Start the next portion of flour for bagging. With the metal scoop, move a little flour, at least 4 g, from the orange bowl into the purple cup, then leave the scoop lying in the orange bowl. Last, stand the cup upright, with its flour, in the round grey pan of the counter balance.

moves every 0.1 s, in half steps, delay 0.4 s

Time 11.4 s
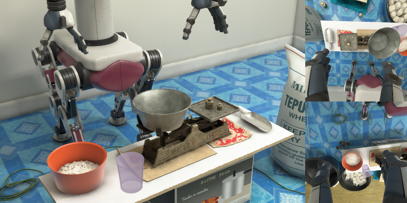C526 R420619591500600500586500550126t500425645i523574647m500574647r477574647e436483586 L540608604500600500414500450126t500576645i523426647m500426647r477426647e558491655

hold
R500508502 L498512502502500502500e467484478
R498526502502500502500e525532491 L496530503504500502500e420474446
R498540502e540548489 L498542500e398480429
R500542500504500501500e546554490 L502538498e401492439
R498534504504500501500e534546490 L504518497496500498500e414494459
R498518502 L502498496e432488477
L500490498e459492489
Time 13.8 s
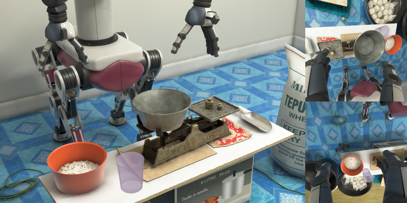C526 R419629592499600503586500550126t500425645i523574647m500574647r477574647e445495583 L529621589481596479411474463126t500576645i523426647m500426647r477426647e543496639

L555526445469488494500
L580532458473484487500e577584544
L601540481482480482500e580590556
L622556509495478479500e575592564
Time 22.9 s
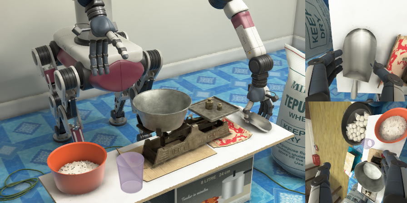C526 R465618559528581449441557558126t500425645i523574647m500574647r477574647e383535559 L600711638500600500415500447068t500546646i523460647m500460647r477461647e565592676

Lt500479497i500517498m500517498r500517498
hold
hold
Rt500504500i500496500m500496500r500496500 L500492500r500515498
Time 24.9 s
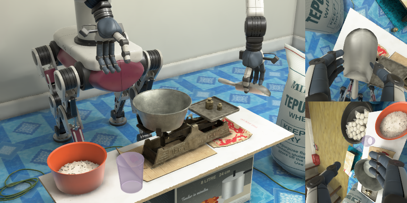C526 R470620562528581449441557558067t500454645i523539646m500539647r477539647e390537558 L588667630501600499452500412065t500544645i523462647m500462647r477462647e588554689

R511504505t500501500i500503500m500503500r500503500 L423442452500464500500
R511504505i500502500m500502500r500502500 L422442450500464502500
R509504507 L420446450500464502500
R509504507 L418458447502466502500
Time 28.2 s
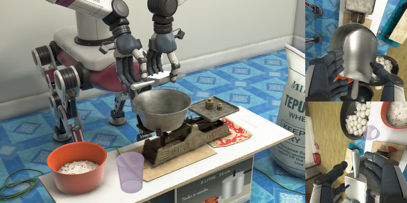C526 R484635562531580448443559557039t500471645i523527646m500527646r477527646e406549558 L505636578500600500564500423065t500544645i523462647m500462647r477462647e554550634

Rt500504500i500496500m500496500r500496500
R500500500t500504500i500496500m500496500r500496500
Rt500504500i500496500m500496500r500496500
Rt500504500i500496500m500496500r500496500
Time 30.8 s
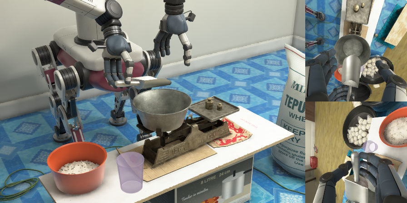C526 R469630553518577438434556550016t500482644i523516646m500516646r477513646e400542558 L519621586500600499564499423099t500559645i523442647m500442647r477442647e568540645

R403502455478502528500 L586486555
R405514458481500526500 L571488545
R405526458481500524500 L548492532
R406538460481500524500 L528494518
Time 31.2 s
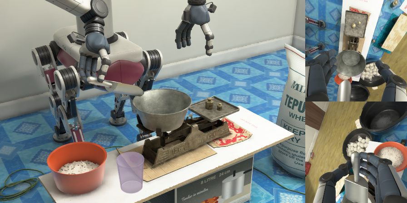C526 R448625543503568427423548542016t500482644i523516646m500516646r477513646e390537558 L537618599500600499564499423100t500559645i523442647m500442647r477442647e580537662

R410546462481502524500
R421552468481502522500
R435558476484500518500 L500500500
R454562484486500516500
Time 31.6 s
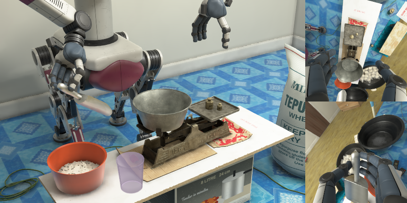C526 R428630534491556418415539535016t500482644i523516646m500516646r477513646e384539559 L549616606500600500564500423100t500559645i523442647m500442647r477442647e586535673

R469566490488500515500
R484562496490500513500
R496554501493500509500
R503540504495500505500
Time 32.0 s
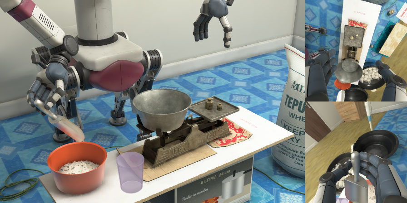C526 R413642528484544412410530531016t500482644i523516646m500516646r477513646e385549560 L549616606500600500564500423100t500559645i523442647m500442647r477442647e586535674

R503526504
R502514502
R502506500500500500500
hold
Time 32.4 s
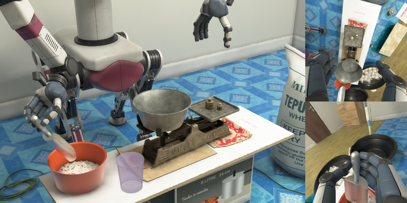C526 R411653528481537409408525529016t500482644i523516646m500516646r477513646e392561561 L549616606500600500564500423100t500559645i523442647m500442647r477442647e586535673

hold
hold
R496508499502500498500
R494520499502500496500
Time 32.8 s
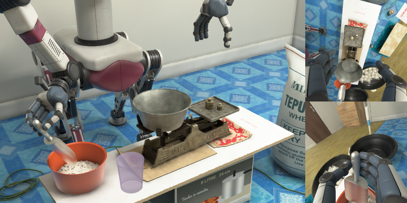C526 R412655528481536409408525529016t500482644i523516646m500516646r477513646e393563562 L549616606500600500564500423100t500559645i523442647m500442647r477442647e586535673

R492538497503498494500
R490552497505498491500
R490558499505498491500
R494556501505498493500
R501548506
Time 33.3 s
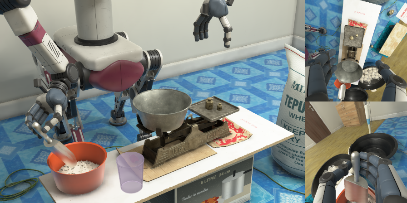C526 R411660528482538409408527529016t500482644i523516646m500516646r477513646e393566563 L549616606500600500564500423100t500559645i523442647m500442647r477442647e586535673

R507542509505498495500
R509536507509498489500
R505534505516500482500
R502532502521500476500
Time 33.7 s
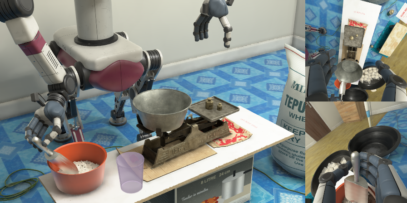C526 R410672528485541410409531529016t500482644i523516646m500516646r477513646e394573566 L549616606500600500564500423100t500559645i523442647m500442647r477442647e586535673

R501532504521500474500
R503528504521500478500
R507524507519498480500
R509518507514498482500
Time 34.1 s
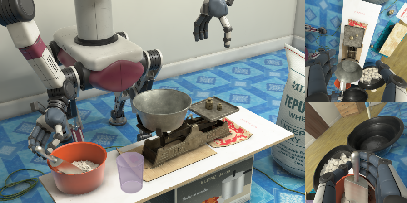C526 R411679529491552415413538532016t500482644i523516646m500516646r477513646e392575566 L549616606500600500564500423100t500559645i523442647m500442647r477442647e586535673

R509512507514500484500
R502504500517500480500
R493496493521500476500
R485488488524500473500
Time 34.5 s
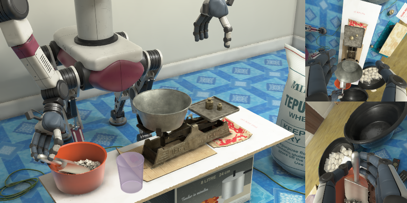C526 R412685530500563422420546537016t500482644i523516646m500516646r477513646e388573566 L549616606500600500564500423100t500559645i523442647m500442647r477442647e586535673

R482478484522500472500 L500500500
R486464484519498478500
R496450483514498486500
R517446478505496493500
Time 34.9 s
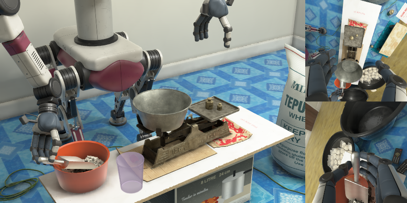C526 R412685530511572432428553545016t500482644i523516646m500516646r477513646e380568566 L549616606500600500564500423100t500559645i523442647m500442647r477442647e586535673

R536450472498494502500
R550456468493492507500
R561458465491490509500
R561458463489490511500
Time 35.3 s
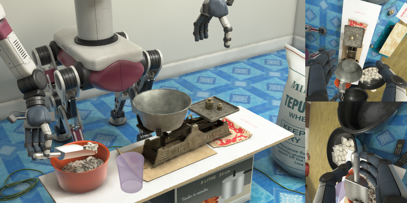C526 R412676526520577439433556549016t500482644i523516646m500516646r477513646e370558566 L549616606500600500564500423100t500559645i523442647m500442647r477442647e586535673

R563458464489490511500e561474479
R563462468489490511500
R562466472486490512500
R564470476484490512500
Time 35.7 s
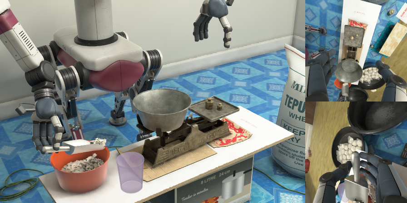C526 R423667519520574435427555540016t500482644i523516646m500516646r477513646e378552562 L549616606500600500564500423100t500559645i523442647m500442647r477442647e586535673

R566470476484490512500
R563470478484490512500
R563472480484488512500
R561472479484488512500
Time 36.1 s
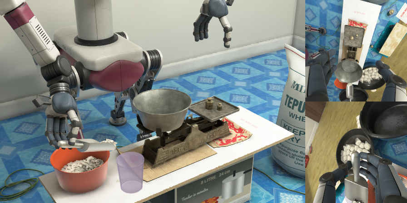C526 R437659512518569430419551529016t500482644i523516646m500516646r477513646e391548559 L549616606500600500564500423100t500559645i523442647m500442647r477442647e586535673

R557474481484490512500
R544480487489494509500
R527488491493496505500
R513494496
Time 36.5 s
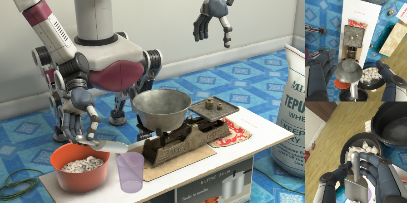C526 R450653507518562424413546516016t500482644i523516646m500516646r477513646e404546558 L549616606500600500564500423100t500559645i523442647m500442647r477442647e586535673

R504498499498498500500
hold
hold
hold
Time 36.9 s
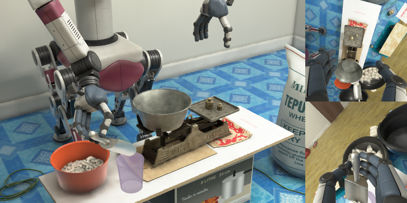C526 R457650505518558421410542511016t500482644i523516646m500516646r477513646e410546558 L549616606500600500564500423100t500559645i523442647m500442647r477442647e586535673

hold
hold
R503498504498498502500
R507498509494494503500
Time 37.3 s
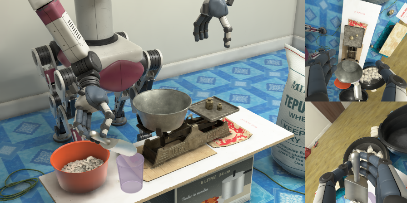C526 R457650505519557420410543510016t500482644i523516646m500516646r477513646e410546558 L549616606500600500564500423100t500559645i523442647m500442647r477442647e586535673

R514498516489490505500
R521496523483486506500
R527494528477480509500
R530492532474478511500
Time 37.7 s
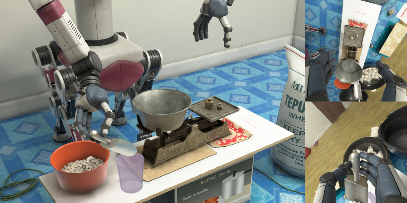C526 R458650506519556419409542507016t500482644i523516646m500516646r477513646e411546558 L549616606500600500564500423100t500559645i523442647m500442647r477442647e586535673

R530494532472478511500
R532492532472478511500
R532494534472476511500
R530494534472476511500
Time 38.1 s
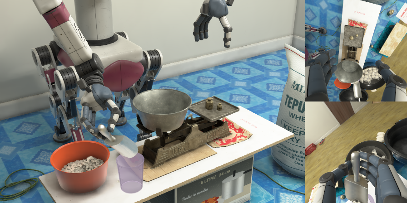C526 R463649511527545415407535489016t500482644i523516646m500516646r477513646e415550560 L549616606500600500564500423100t500559645i523442647m500442647r477442647e586535673

R524494535470478510500t500523489m500487495e536526515
R522496537471478508500
R515500540469478504500
R507502543469478502500
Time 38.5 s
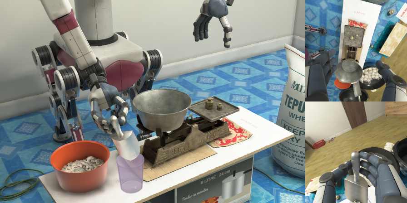C526 R470647518539530413408523467016t500482644i523516646m500516646r477513646e422554562 L549616606500600500564500423100t500559645i523442647m500442647r477442647e586535673

R502504545470478500500
R504504545470478500500
R502504545470478500500
R502504545468480500500
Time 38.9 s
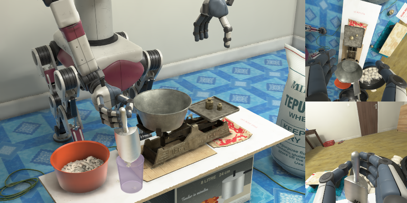C526 R473646527552512415415510449016t500482644i523516646m500516646r477513646e427562565 L549616606500600500564500423100t500559645i523442647m500442647r477442647e586535673

R498506544468480498500
R496510544468482498500
R492516545466486496500
R490522547465488493500
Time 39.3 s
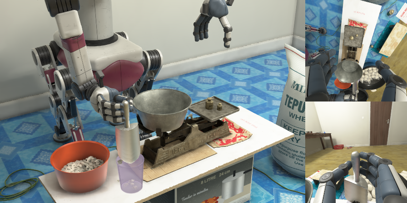C526 R474647537565494424424496435016t500482644i523516646m500516646r477513646e430571570 L549616606500600500564500423100t500559645i523442647m500442647r477442647e586535673

R488524547465490493500
R486524545465490492500e460574545
R487522541469492492500e444568541
R484520534472494495500e449558540
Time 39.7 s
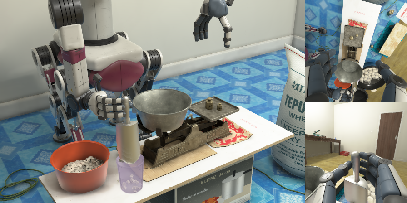C526 R473649547572475436431481430016t500482644i523516646m500516646r477513646e430585578 L549616606500600500564500423100t500559645i523442647m500442647r477442647e586535673

R489514525480496497500e468540532
R492510515488496498500e483524522
R497504506494498499500i500487495r500488495e493510511
R500500502
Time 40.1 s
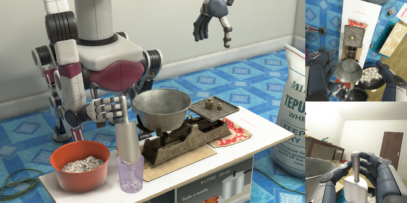C526 R471654556574457448434469432016t500482644i523516646m500515646r477512646e421599587 L549616606500600500564500423100t500559645i523442647m500442647r477442647e586535673

hold
hold
hold
R502496496502500500500
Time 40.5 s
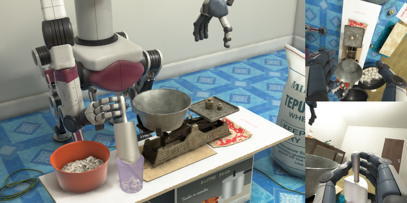C526 R469655558574454452435465433016t500482644i523516646m500515646r477512646e419603590 L549616606500600500564500423100t500559645i523442647m500442647r477442647e586535673

R503490492506502501500
R506484483512504503500e493468461
R509476475520508504500e482454447
R512466467526510505500e478440439
R513460463530510506500e474432438
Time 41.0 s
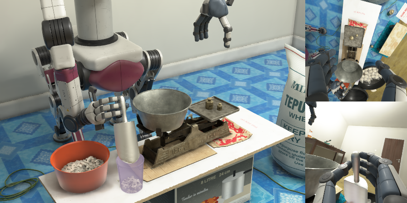C526 R470654557574455451435466432016t500482644i523516646m500515646r477512646e419601588 L549616606500600500564500423100t500559645i523442647m500442647r477442647e586535673

R505462464532514504500e467436443
R496464469532516502500e466442453
R485470476530520502500
R476474479528522500500
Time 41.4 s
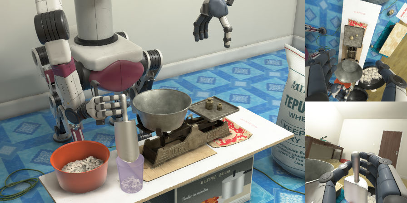C526 R472649552572466440431475432016t500482644i523516646m500515646r477513646e415589576 L549616606500600500564500423100t500559645i523442647m500442647r477442647e586535673

R470480482527524497500
R464482483527526497500
R462482485526528499500
R461482487527528497500
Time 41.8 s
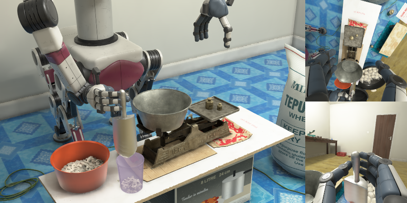C526 R470642545564483425423489437016t500482644i523516646m500515646r477513646e408578568 L549616606500600500564500423100t500559645i523442647m500442647r477442647e586535673

R459488487525528495500
R455494488523528495500
R449504490523530495500
R444512493521532493500
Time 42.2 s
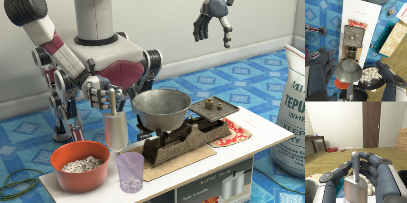C526 R462639541547499412412501453016t500482644i523516646m500515646r477513646e400572565 L549616606500600500564500423100t500559645i523442647m500442647r477442647e586535673

R438522496519532490500
R436526498518532488500
R432530497516532488500
R432530495516534488500
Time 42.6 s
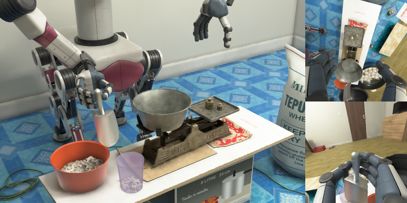C526 R451639539528514405404511474016t500482644i523516646m500515646r477513646e393570564 L549616606500600500564500423100t500559645i523442647m500442647r477442647e586535673

R434532496518532488500
R436532496518530488500
R442538495518526488500
R451546492518520486500
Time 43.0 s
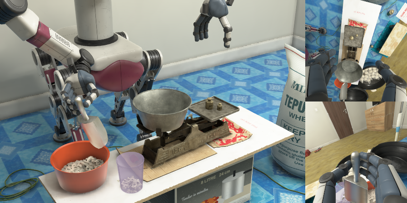C526 R437645538507525403402521499016t500482644i523516646m500516646r477513646e386573566 L549616606500600500564500423100t500559645i523442647m500442647r477442647e586535673

R459554487518514486500e481500506
R468560486516508484500e487500504
R474564485516504484500e487506506
R478566485516500482500
